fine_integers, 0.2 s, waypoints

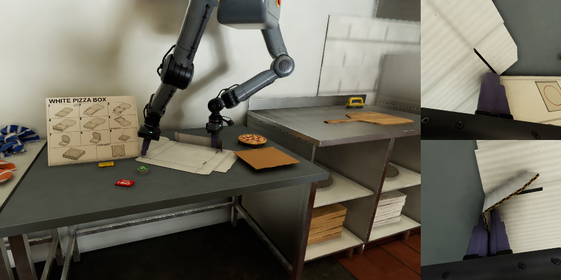R 177 -132 19, 0 0 -100, 0 100 0, 7. L 436 118 23, 23 20 -95, 71 63 31, 0. Base. Camera -279 1043 461, 36 -88 -31, -92 -39 2
17740,-13192,1911,40,31378,55,652,43638,11761,2260,12183,27213,4268,0,0,0,0

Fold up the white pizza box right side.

17398,-13555,1911,60,31376,28,0,43769,12046,2260,12165,27227,4289,5,-4,-10,1
